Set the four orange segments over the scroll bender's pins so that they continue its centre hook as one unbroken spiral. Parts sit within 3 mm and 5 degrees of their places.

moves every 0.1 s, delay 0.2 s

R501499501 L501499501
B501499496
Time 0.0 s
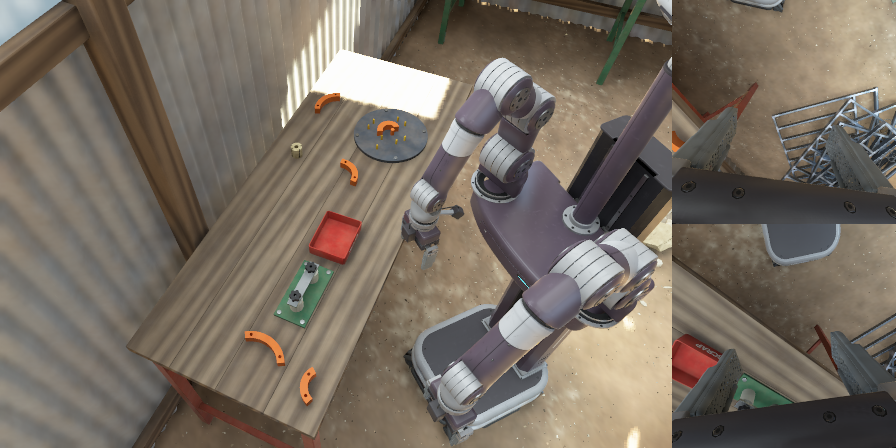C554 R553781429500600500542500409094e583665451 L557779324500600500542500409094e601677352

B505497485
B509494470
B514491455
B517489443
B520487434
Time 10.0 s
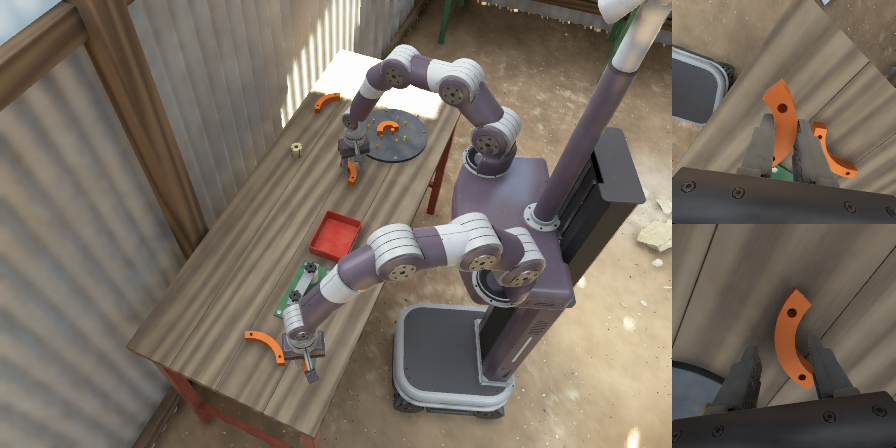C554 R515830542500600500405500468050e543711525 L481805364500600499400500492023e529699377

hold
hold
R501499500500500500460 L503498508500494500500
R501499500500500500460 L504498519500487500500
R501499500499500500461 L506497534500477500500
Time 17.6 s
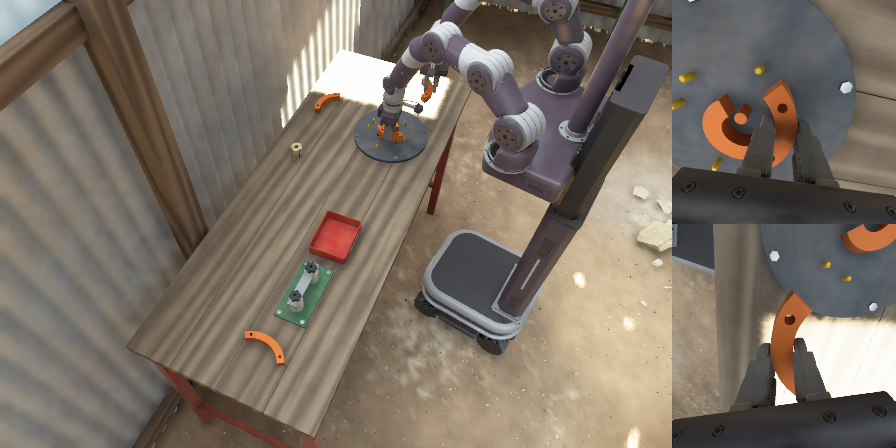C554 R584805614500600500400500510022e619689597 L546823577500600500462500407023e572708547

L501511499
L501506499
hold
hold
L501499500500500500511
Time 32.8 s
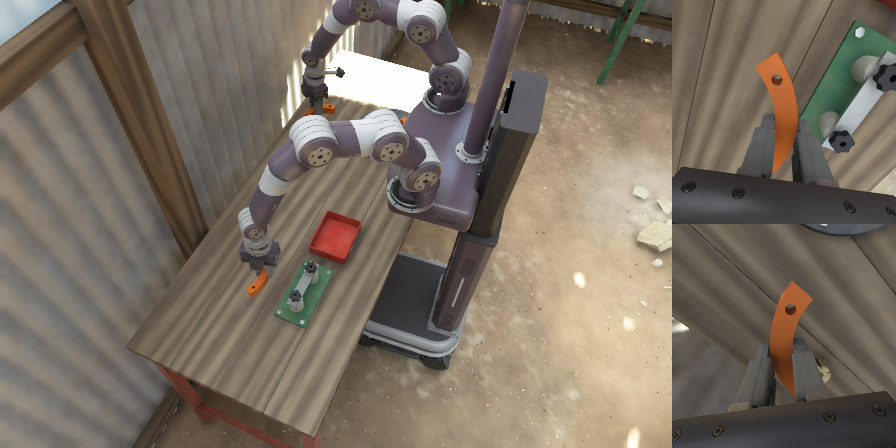C554 R483805584500600501547501412022e524692572 L450805430500600499597500474022e490692440

R495498439499506500500 L505498554501544499500
R496498452499505500500 L506497553501545499500
R498498467 L507497553500545500500
R500498483 L508497553500544500500
L510498553501544500500
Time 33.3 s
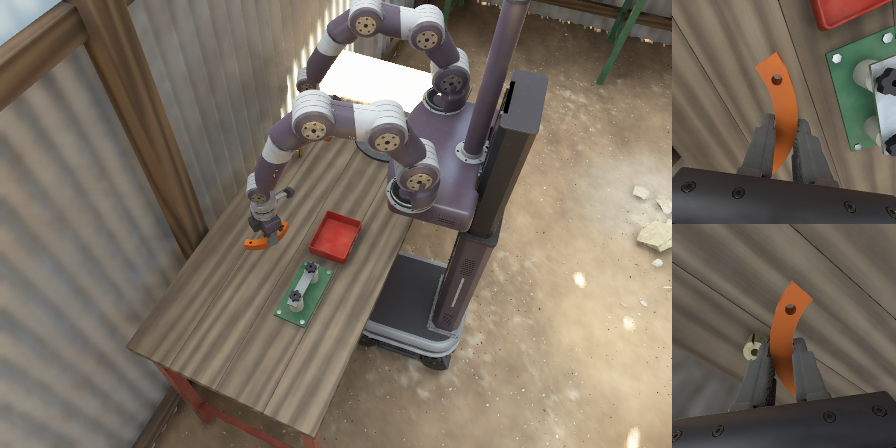C554 R480805554500600501538500407022e521691553 L452805457500600499547499412022e490689457

L511498552501545500500
L511498551501545500500
L512498551500544499500
L514498551500544499500
L514498550501543500500
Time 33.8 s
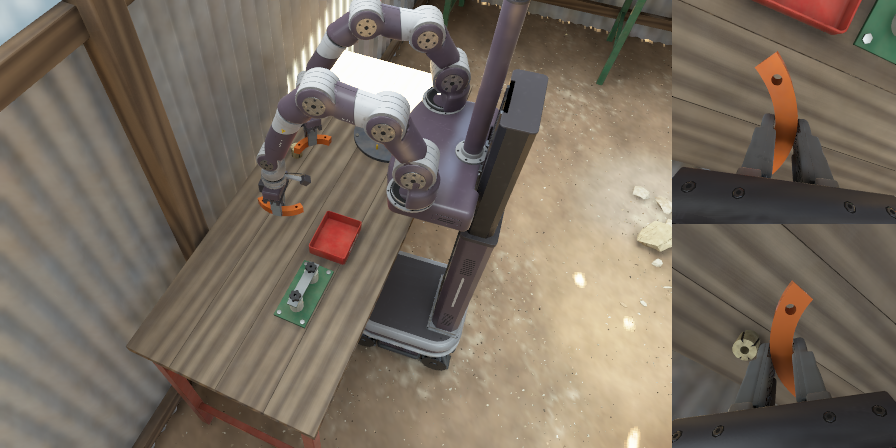C554 R480805551500600500538500407022e521691551 L457805484500600499469499405022e492688474

L514498547501540500500
L511498536501532500500
L508498525501522500500
R501498499500501500500 L504498513501511500500
L502498504500504500500
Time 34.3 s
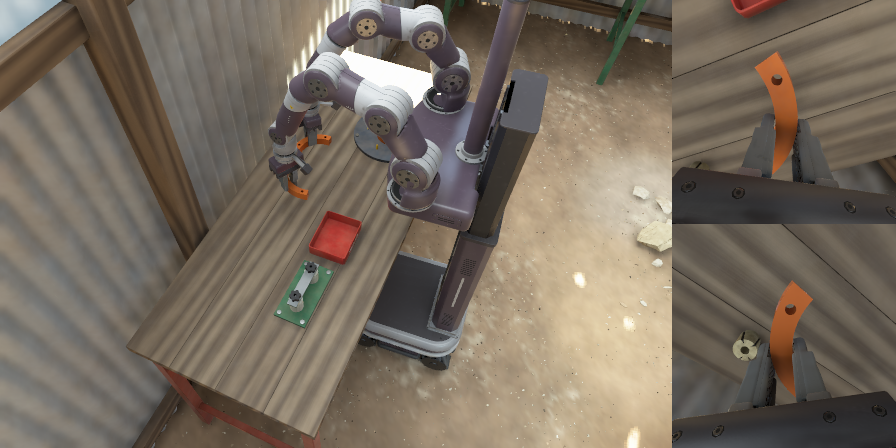C554 R480805551500600500538500407022e521691551 L463805507500600499416499445022e496689489

hold
R501497500
B499500500
B496494496
B490484489
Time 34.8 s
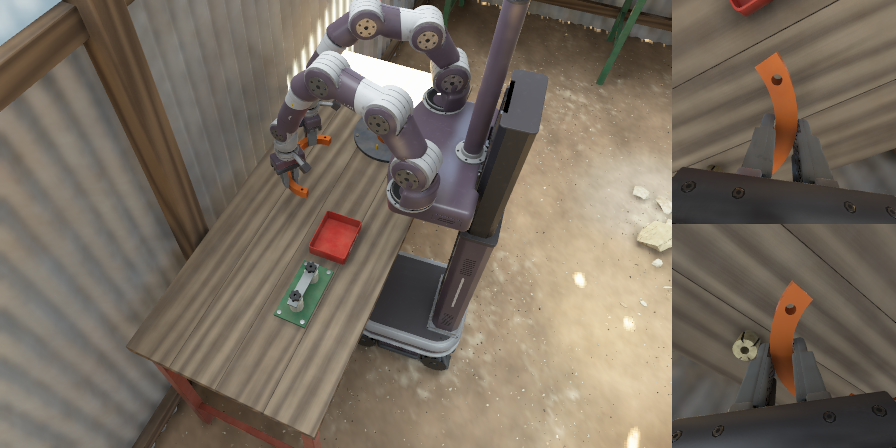C554 R479805551500600500537500407022e521691551 L464805509500600499413499451022e497689491

L503497502500500500500 B483472480
R506497504499500501500 B477463473
B472454467
B468449463
B466446461
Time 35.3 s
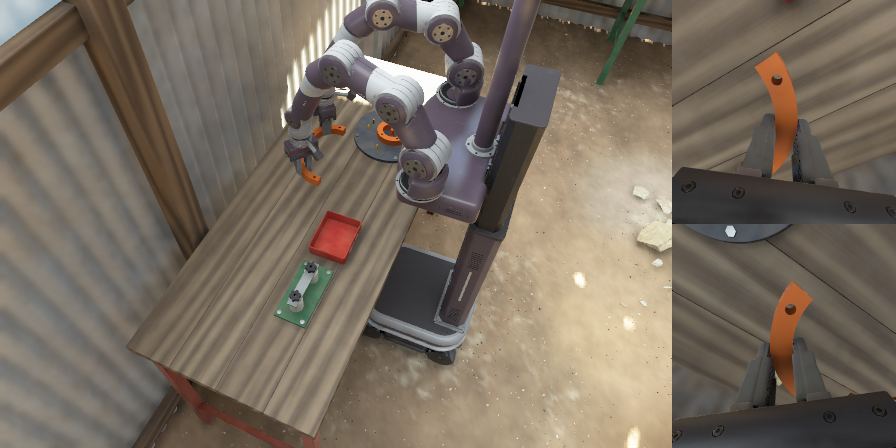C554 R495805567500600500531500405022e533690561 L476806525500600499410500456022e506689503

B465446461
R500498499 B467449463
B471454467
B476462472
B482471479
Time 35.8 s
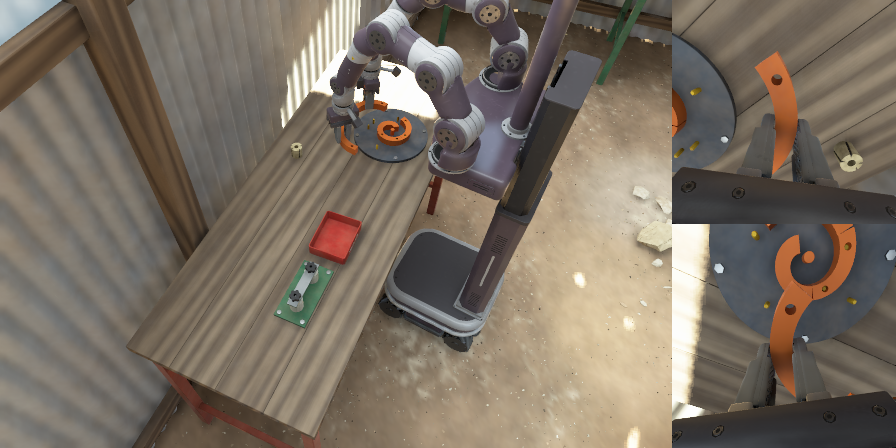C554 R532805597500600500518500402022e568691586 L508805559499600499405499469022e534689532

B489483487
hold
hold
hold
hold
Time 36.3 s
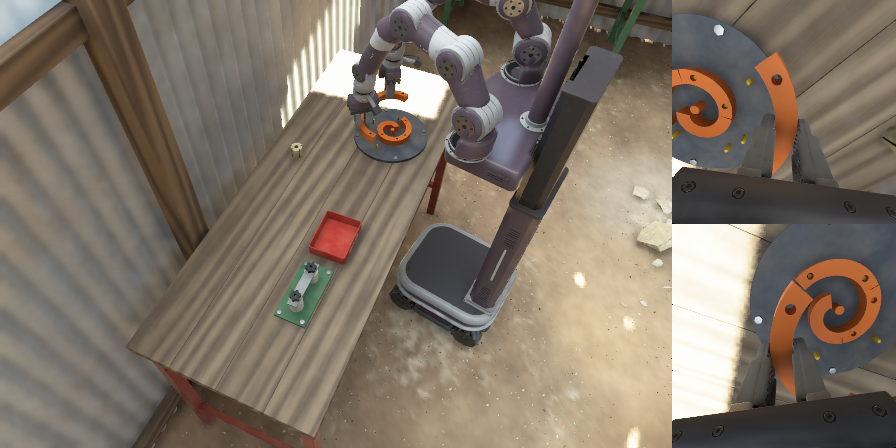C554 R547805608500600500512500401022e586691596 L521805571499600499403499474022e548690544

hold
hold
hold
hold
R500505499
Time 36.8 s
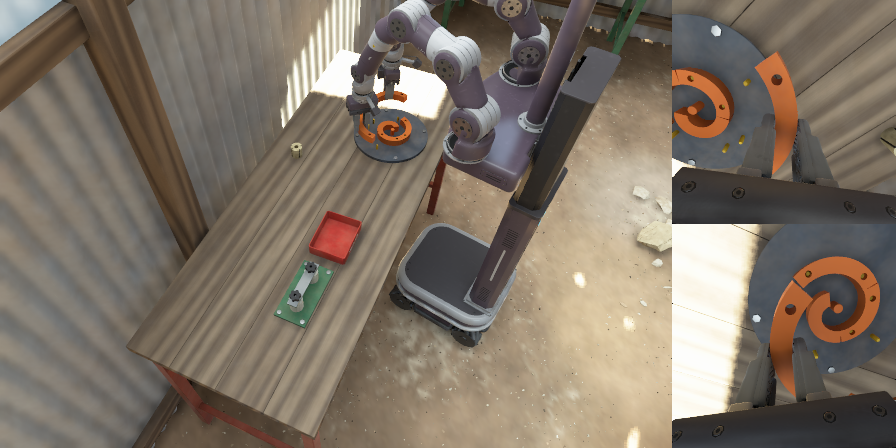C554 R547805607500600500512500401022e586691596 L520805570499600499403499474022e548689544

R500513498
R499524498
R498529498
R499527498
R500518498
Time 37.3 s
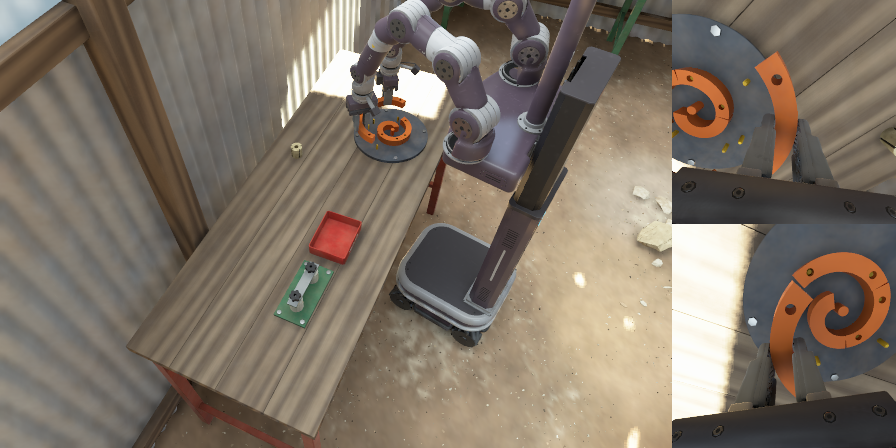C554 R546813607500600500512500401022e583695596 L520805570500600499403499474022e548690544

R501508498
hold
hold
hold
R501499501502500499500
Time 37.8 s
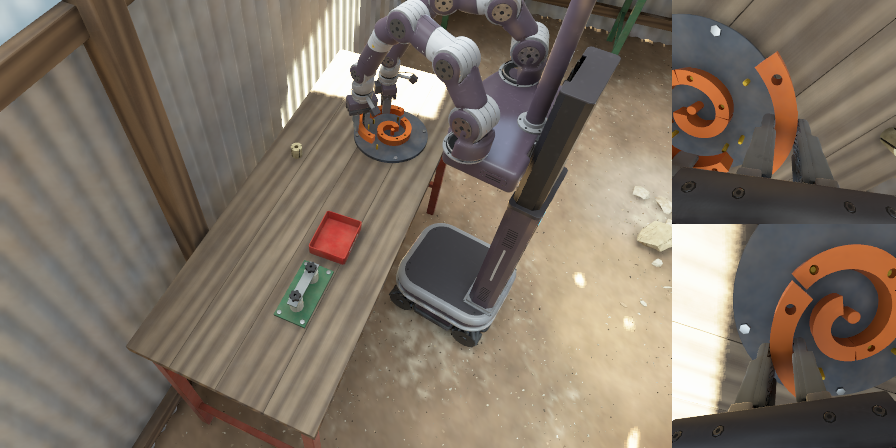C554 R545820606500600500512500401022e580702597 L520805570500600499403499474022e548690544

R502501502503500498500
R502502501
R502502500
R501503499
R502505499
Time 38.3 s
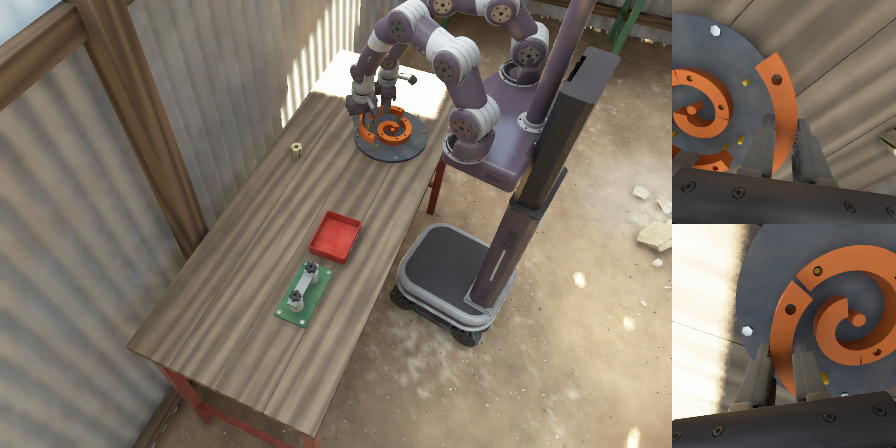C554 R545821607502600502512502401022e579704596 L520806570500600499403500474022e548690544

R502504499
R502502499
R501503499
R501507499
R501511500
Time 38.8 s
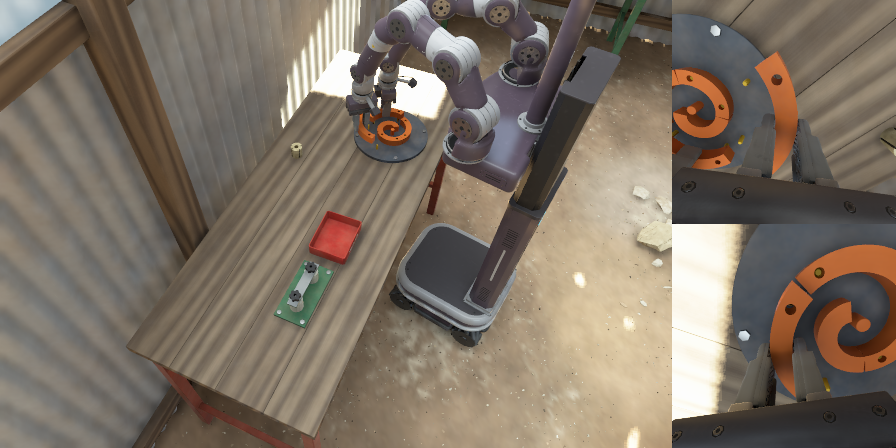C554 R546824606502600502512502401022e578706596 L520806570500600499403500474022e548690544

R501511500501500500500
R501506500
hold
hold
R501501500500500500512
